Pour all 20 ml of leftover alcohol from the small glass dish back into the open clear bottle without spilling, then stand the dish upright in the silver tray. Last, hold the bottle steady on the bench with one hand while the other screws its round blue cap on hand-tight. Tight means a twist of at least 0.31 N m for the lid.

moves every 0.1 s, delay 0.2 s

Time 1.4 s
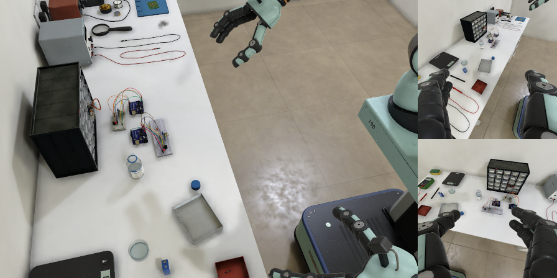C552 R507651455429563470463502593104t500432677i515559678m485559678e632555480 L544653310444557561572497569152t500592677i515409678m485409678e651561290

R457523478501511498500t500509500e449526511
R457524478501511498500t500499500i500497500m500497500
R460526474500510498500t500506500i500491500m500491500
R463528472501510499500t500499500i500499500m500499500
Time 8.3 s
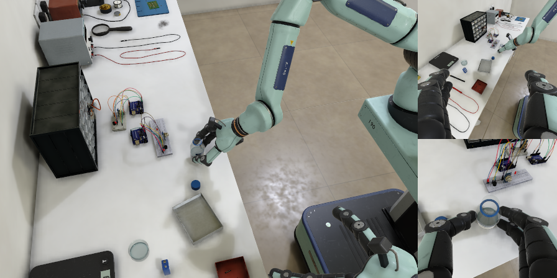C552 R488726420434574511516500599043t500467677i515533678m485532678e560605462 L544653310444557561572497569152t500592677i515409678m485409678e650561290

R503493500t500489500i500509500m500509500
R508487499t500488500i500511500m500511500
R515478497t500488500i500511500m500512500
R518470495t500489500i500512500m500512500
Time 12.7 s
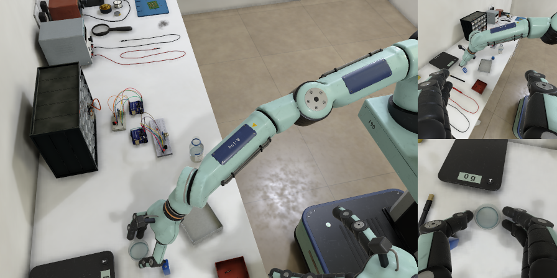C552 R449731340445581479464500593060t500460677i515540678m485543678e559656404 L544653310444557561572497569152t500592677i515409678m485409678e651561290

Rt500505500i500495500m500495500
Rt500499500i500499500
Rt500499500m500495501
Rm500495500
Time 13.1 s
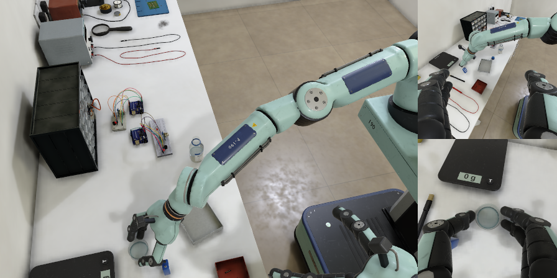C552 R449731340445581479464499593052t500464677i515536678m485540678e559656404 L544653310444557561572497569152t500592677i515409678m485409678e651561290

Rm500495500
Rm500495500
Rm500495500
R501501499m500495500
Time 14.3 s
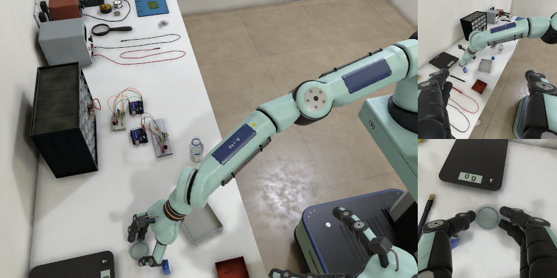C552 R449730339445581479464500593047t500465676i515535678m485535678e558656404 L544653310444557561572497569152t500592677i515409678m485409678e651561290

hold
hold
hold
hold
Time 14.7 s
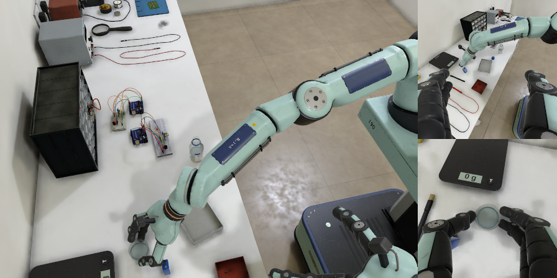C552 R449730339445581479464500593047t500465676i515535678m485534678e558656404 L544653310444557561572497569152t500592677i515409678m485409678e651561290

R500499500
R500493500
R500486501
R500476503500499500500
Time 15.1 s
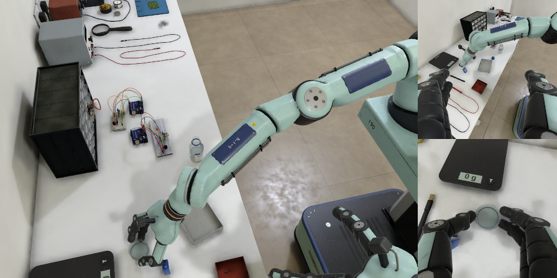C552 R449730339445581479464500593047t500465676i515535678m485534678e558656405 L544653310444557561572497569152t500592677i515409678m485409678e651561290

R502468505500497500500
R503458510500495500500
R505453515500492500500
R508453522500490499500
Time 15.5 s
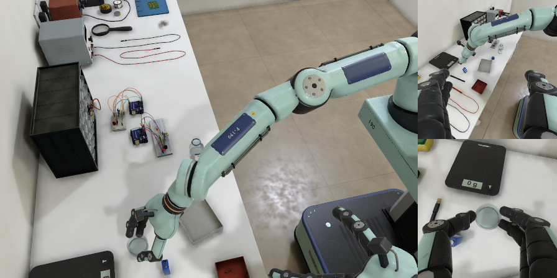C552 R449721340445581478463500593047t500465676i515535678m485534678e556648410 L544653310444557561572497569152t500592677i515409678m485409678e651561290

R510458528500488499500
R513468537500487499500
R516480545500486499500
R518491549500486499500
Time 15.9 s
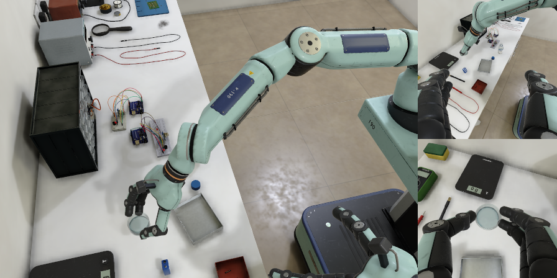C552 R453702349448581471450500587047t500465676i515535678m485534678e552631429 L544653310444557561572497569152t500592677i515409678m485409678e650561290

R519497550500485499500
R518500550499485499500
R518500551500485499500
R518501551501484499500
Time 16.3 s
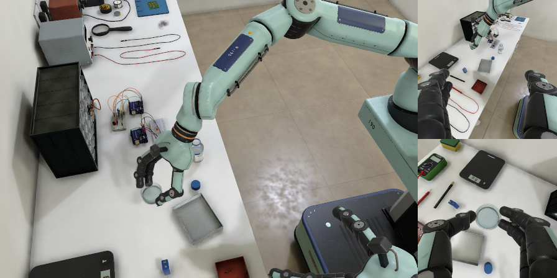C552 R460697368455581462434499575047t500465676i515535678m485534678e553623456 L544653310444557561572497569152t500592677i515409678m485409678e650561290

R518500551502484499500
R518500550505485499500
R518500550508485499500
R518500549509486499500
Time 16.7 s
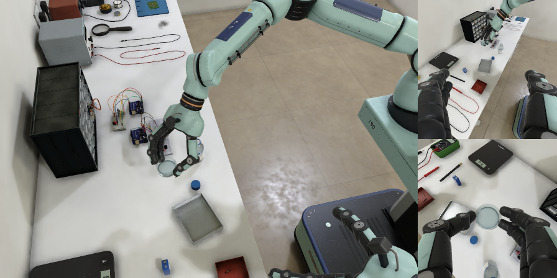C552 R469697389465582454419498559047t500465676i515535678m485534678e558625480 L544653310444557561572497569152t500592677i515409678m485409678e651561290

R518500549508487499500
R518502549508488498500
R518505548508488498500
R515506542506490498500
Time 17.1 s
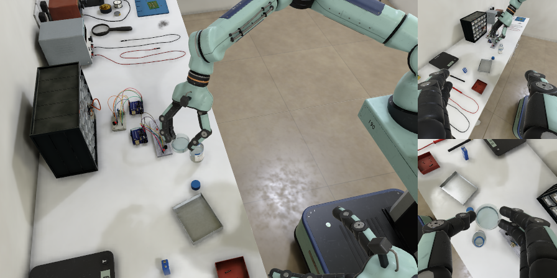C552 R477697410474587458409492541047t500465676i515535678m485534678e565625493 L544653310444557561572497569152t500592677i515409678m485409678e651561290

R512507535505493498500
R509506525503496498500
R506504516502497499500
R503502508
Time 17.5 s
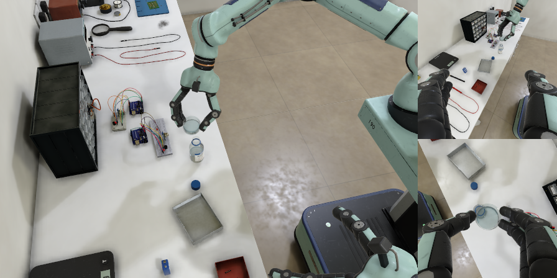C552 R484699429481591463404491527047t500465676i515535678m485534678e571624502 L544653310444557561572497569152t500592677i515409678m485409678e651561290

hold
hold
hold
hold
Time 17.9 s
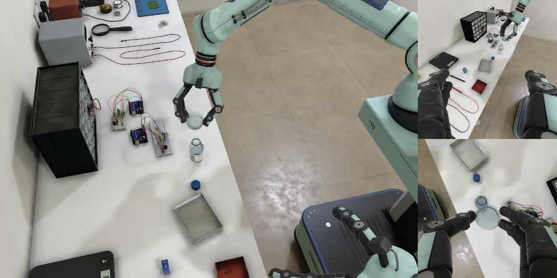C552 R486700433483592464403492524047t500465676i515535678m485534678e572624504 L544653310444557561572497569152t500592677i515409678m485409678e651561290

hold
hold
hold
hold
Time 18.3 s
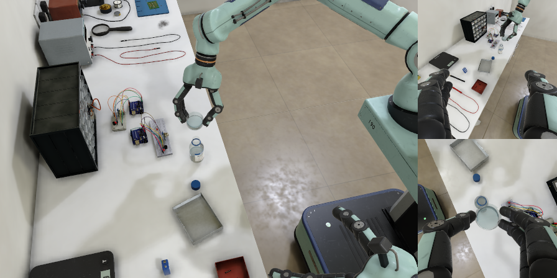C552 R485700433483592464403492525047t500465676i515535678m485534678e572624504 L544653310444557561572497569152t500592677i515409678m485409678e651561290

hold
hold
hold
hold
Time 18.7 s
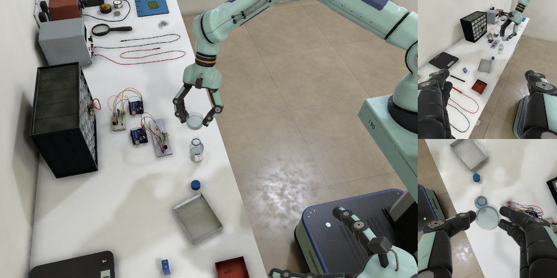C552 R485700433483592464403492525047t500465676i515535678m485534678e572624504 L544653310444557561572497569152t500592677i515409678m485409678e651561290

hold
hold
hold
hold
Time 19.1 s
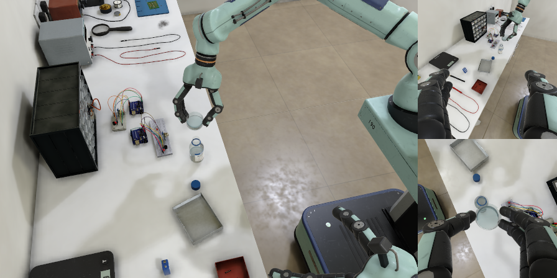C552 R485700433483592464403492525047t500465676i515535678m485534678e572624504 L544653310444557561572497569152t500592677i515409678m485409678e651561290

R501500499502500502500
R501501497505499503500
R501501494507499502500
R501502492508500501500
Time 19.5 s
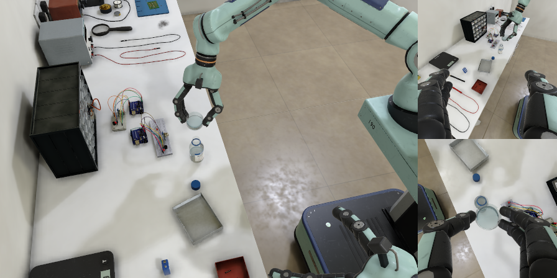C552 R486700433482592465404490524047t500465676i515535678m485534678e572624504 L544653310444557561572497569152t500592677i515409678m485409678e651561290

R501503492509500501500
R501503493509500501500
R501502494509500501500
R501502496508500501500
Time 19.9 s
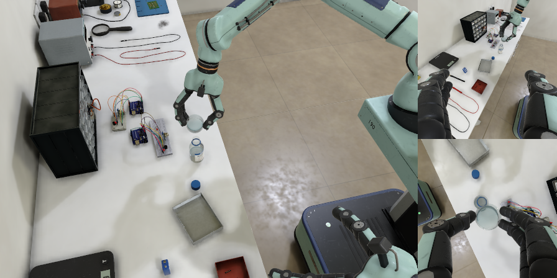C552 R486701430480595476404486522047t500465676i515535678m485534678e570619499 L544653310444557561572497569152t500592677i515409678m485409678e651561290

R501502497507500501500
R500501499507500501500
R500500499506500501500
R500500499505500500500
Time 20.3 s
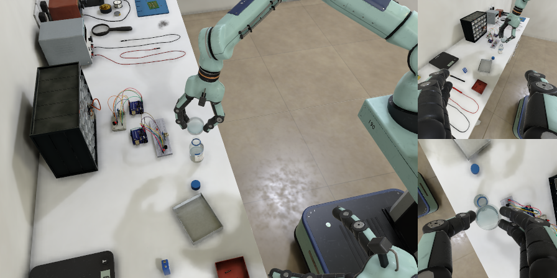C552 R486703428479597487404482520047t500465676i515535678m485534678e567616493 L544653310444557561572497569152t500592677i515409678m485409678e651561290

R500500499505500500500
R500500499504500500500
R500500498503500501500
R500501499503500501500
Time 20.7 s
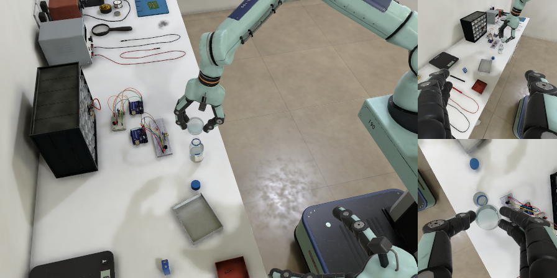C552 R486703428478598495404480519047t500465676i515535678m485534678e566614488 L544653310444557561572497569152t500592677i515409678m485409678e651561290

R500500499503500500500
R500499499503500500500
hold
R501500500502500500500
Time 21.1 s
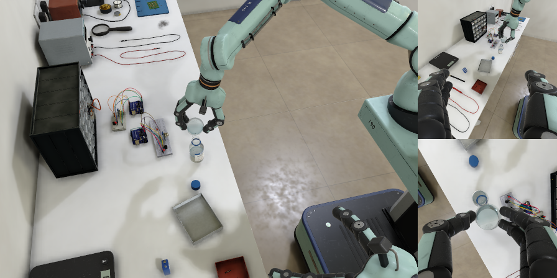C552 R486703428478597499404478518047t500465676i515535678m485534678e565613486 L544653310444557561572497569152t500592677i515409678m485409678e651561290

R501500500502500500500
R500500499502500500500
R500500499502500500500
R500500499502500501500
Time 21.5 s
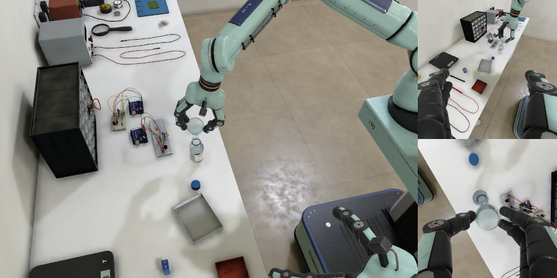C552 R486703428478597502404478517047t500465676i515535678m485534678e565612484 L544653310444557561572497569152t500592677i515409678m485409678e651561290

R500500500502500501500
R500500500502500500500
R500500499502500500500
R500500499502500500500
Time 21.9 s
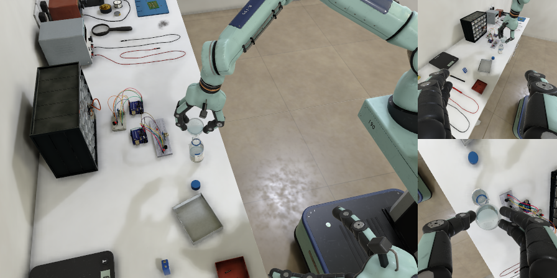C552 R486703427477597505404476516047t500465676i515535678m485534678e564611483 L544653310444557561572497569152t500592677i515409678m485409678e651561290

hold
hold
hold
R501499500501500500500
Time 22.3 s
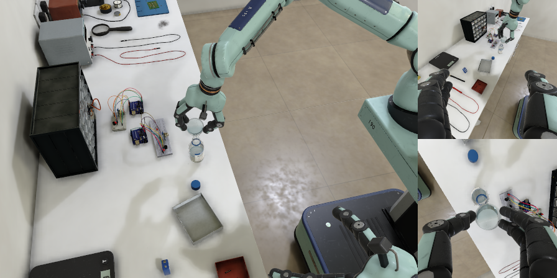C552 R486703427477597508404476516047t500465676i515535678m485534678e564611481 L544653310444557561572497569152t500592677i515409678m485409678e651561290

R501499499502500500500
R500500499502500500500
R500500499502500500500
R500500499502500500500
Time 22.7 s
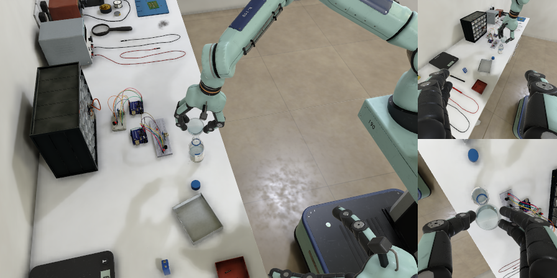C552 R486703427477597509404476515047t500465676i515535678m485534678e563611480 L544653310444557561572497569152t500592677i515409678m485409678e651561290

R500500499502500501500
R500500500502500501500
R500500500502500500500
R500499499502500500500
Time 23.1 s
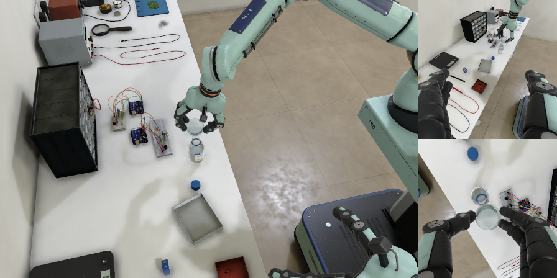C552 R486703427477596512404475515047t500465676i515535678m485534678e563610478 L544653310444557561572497569152t500592677i515409678m485409678e651561290

R500500499502500500500
R501500499502500500500
R501500500502500500500
R500500500502500500500
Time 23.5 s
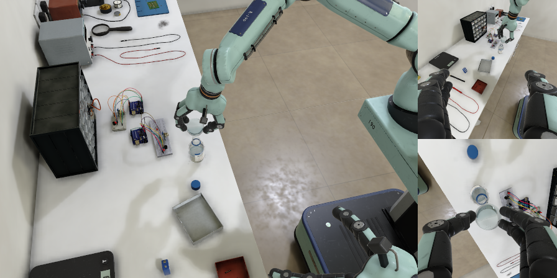C552 R486703427476596515404474514047t500465676i515535678m485534678e562610477 L544653310444557561572497569152t500592677i515409678m485409678e651561290

R500500499503500501500e498502497
hold
R500499499502500500500
R500499500502500500500
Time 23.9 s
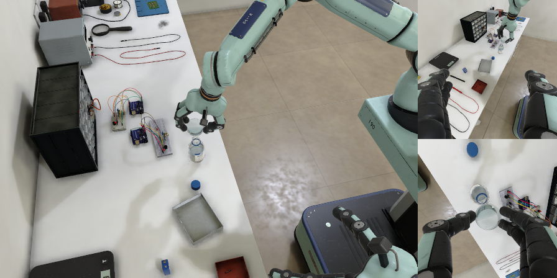C552 R486703427476595518404473513047t500465676i515535678m485534678e562610475 L544653310444557561572497569152t500592677i515409678m485409678e651561290

R500500499502500500500
R500500499502500500500
R500500499502500500500
R500500499503500500500
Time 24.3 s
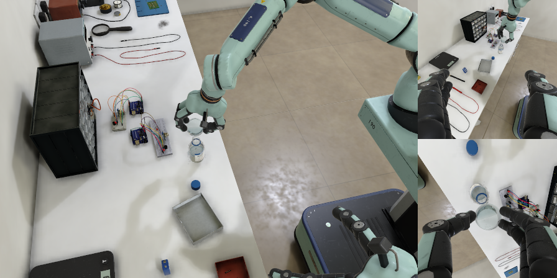C552 R486703427476595521405473512047t500465676i515535678m485534678e561610474 L544653310444557561572497569152t500592677i515409678m485409678e650561290

R501500499503500501500
R501499499503500501500
R500499500
R500500499502500500500
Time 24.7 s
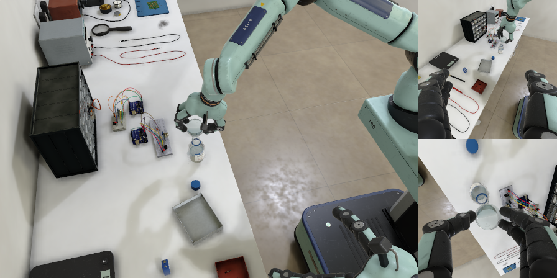C552 R486703426475594524405472511047t500465676i515535678m485534678e561610471 L544653310444557561572497569152t500592677i515409678m485409678e651561290

R500500499503500500500
R500499499503500500500
R500499499503500500500
R500500500503500500500t500510498i500490497
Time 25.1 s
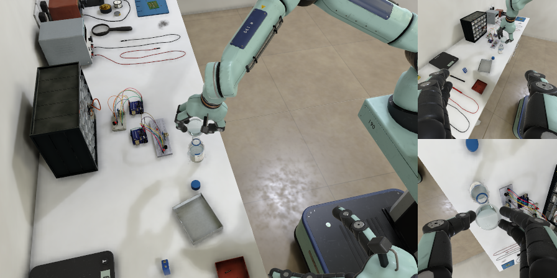C552 R486703426475593527405471510047t500465676i515535678m485534678e560610469 L544653310444557561572497569152t500592677i515409678m485409678e650561290

R500500499503500501500
R501500498503500501500
R501500498503500500500
R500500499504500500500
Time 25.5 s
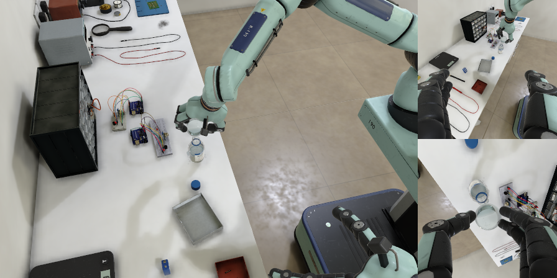C552 R486703426475592531405471509047t500465676i515534678m485534678e559610466 L544653310444557561572497569152t500592677i515409678m485409678e650561290

R500500499504500500500
R500500498504500501500
R500500499503500501500
R500500499503500500500
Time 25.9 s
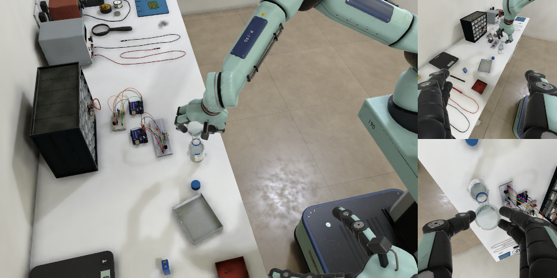C552 R486703425474590536405470507047t500464676i515534677m485534678e559610463 L544653310444557561572497569152t500592677i515409678m485409678e650561290

R500500499504500500500
R501500498504500500500
R501500499504500501500
R500500499504500501500
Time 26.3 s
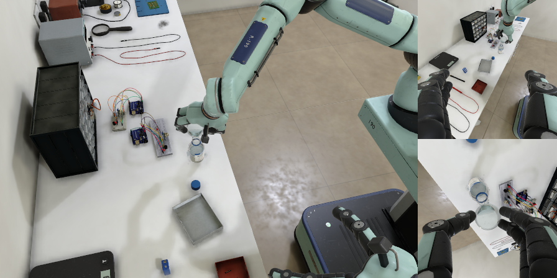C552 R486703425474588541405469506047t500464676i515534677m485534678e558610460 L544653310444557561572497569152t500592677i515409678m485409678e650561290

R500500498505500500500
R500500498506500500500
R501500498506500501500
R500500498505500501500
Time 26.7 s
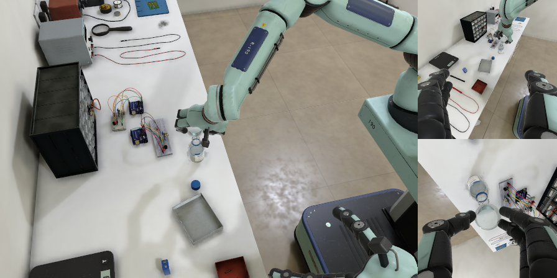C552 R486703424473585546405468504047t500464676i515534677m485534678e557610456 L544653310444557561572497569152t500592677i515409678m485409678e650561290

R500500498505500501500
R500500498506500501500
R501500497508500501500
R501501497508500500500
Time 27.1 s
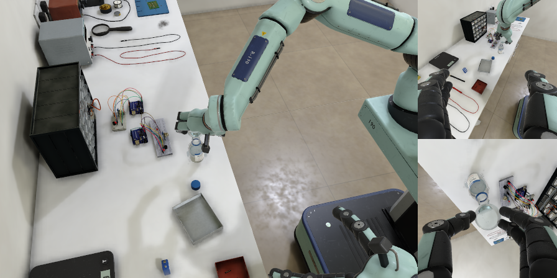C552 R486703424473580553406467501047t500464676i515534677m485534678e556611450 L544653310444557561572497569152t500592677i515409678m485409678e651561290

R500501497508500500500
R500501498508500501500
R501501497508500501500
R500500497508500501500
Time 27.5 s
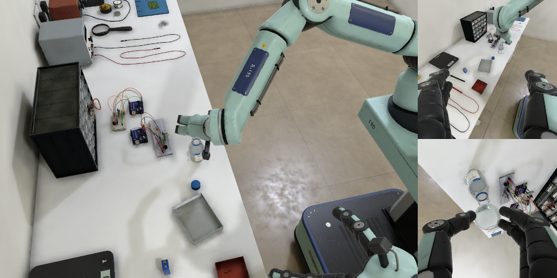C552 R486703423472574561406467498047t500464676i515534677m485534678e556613443 L544653310444557561572497569152t500592677i515409678m485409678e651561290

R500501496510500501500
R500501496511500501500
R501501496511500502500e499514479
R501501497511500502500
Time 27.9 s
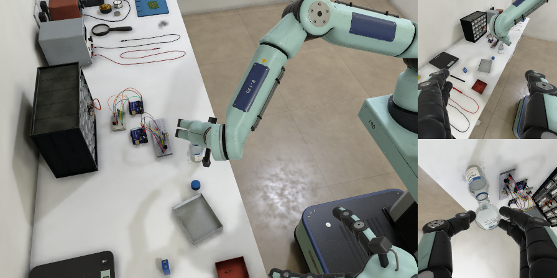C552 R486704422471565570406466493047t500464676i515534677m485534678e555616434 L544653310444557561572497569152t500592677i515409678m485409678e651561290

R501502496510500501500
R500501496510500501500
R500501496510500501500
R500500498507500501500
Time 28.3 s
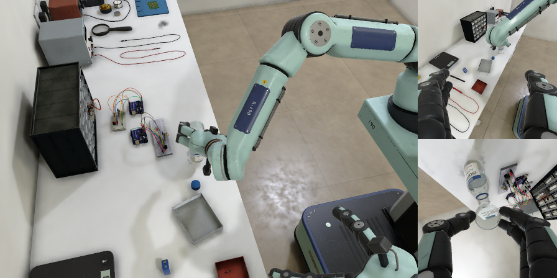C552 R487704421470553579407466488047t500464676i515534677m485534678e555622425 L544653310444557561572497569152t500592677i515409678m485409678e651561291

hold
hold
hold
hold
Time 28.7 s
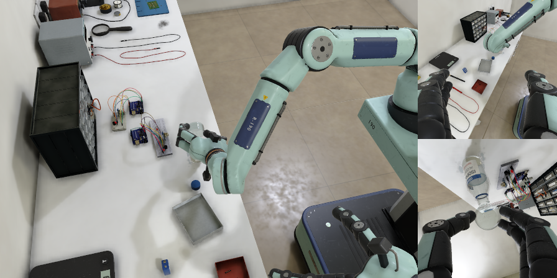C552 R487704420470545584407466485047t500464676i515534677m485534678e555626419 L544653310444557561572497569152t500592677i515409678m485409678e651561291

hold
hold
hold
hold
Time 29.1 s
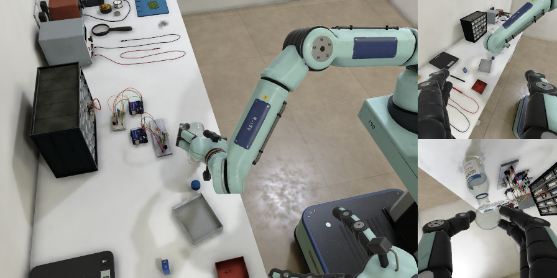C552 R487704420470545584407466485047t500464676i515534677m485534678e555625419 L544653310444557561572497569152t500592677i515409678m485409678e651561291

hold
hold
hold
hold
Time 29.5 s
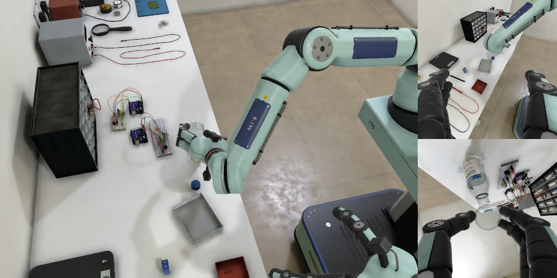C552 R487704420470545584407466485047t500464676i515534677m485534678e555625419 L544653310444557561572497569152t500592677i515409678m485409678e651561291

hold
hold
hold
hold
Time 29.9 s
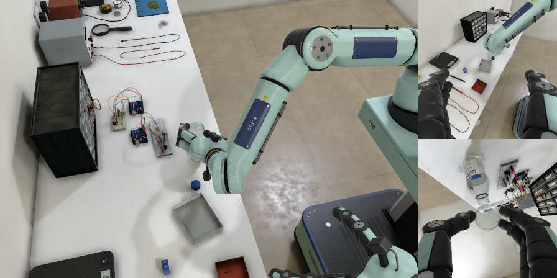C552 R487704420470545584407466485047t500464676i515534677m485534678e555625419 L544653310444557561572497569152t500592677i515409678m485409678e651561291

hold
hold
hold
hold
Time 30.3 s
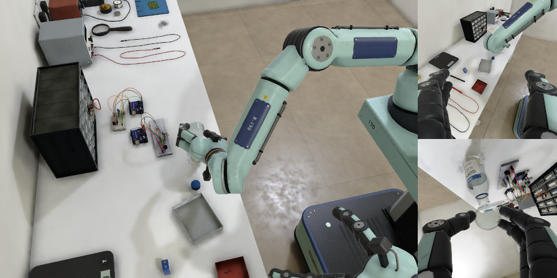C552 R487704420470545584407466485047t500464676i515534677m485534678e555625419 L544653310444557561572497569152t500592677i515409678m485409678e651561291

hold
hold
hold
hold
